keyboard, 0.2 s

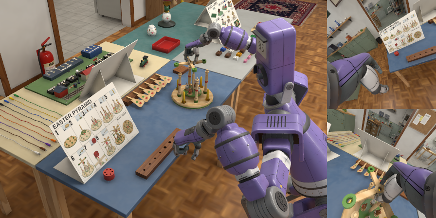R 145 913 1739, -12 98 -13, -85 -3 52, 18, tips 15 20 125, 15 63 126, 7 45 64, -10 42 57. L 75 825 885, 0 100 0, 97 0 -26, 24, tips 15 -19 124, 15 -75 126, 6 -43 74, -10 -40 66. Base. Camera 1167, 0 58 81, 100 0 0

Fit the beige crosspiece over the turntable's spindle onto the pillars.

R> d17 f8 w11 e2 x15 thumb 1 1 -1 L> x1
